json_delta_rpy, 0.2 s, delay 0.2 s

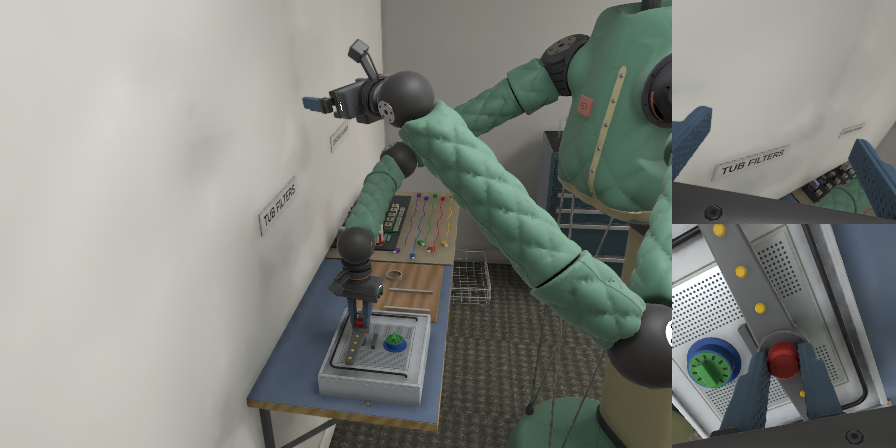R 741 17 118, 0 0 -100, 82 -57 0, 24. L 781 116 698, 38 -92 -7, -91 -39 13, 110. Camera 936 1116 884, -12 -90 -41, -98 17 -7

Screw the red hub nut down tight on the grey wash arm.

{"right": {"position": {"x": -0.3, "y": -1.2, "z": -0.1}, "rotation": {"roll": -0.2, "pitch": 0.1, "yaw": -22.8}, "grip": 0.00}, "left": {"position": {"x": 0.0, "y": 0.1, "z": 0.0}}}
